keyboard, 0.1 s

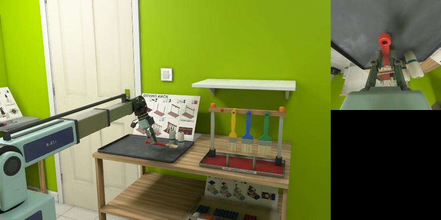R -73 477 1536, 37 92 -10, 46 -9 88, 20. Base. Camera 1337, 0 19 98, 100 2 0

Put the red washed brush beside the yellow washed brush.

> d7 r14 s4 i3 e2 x12
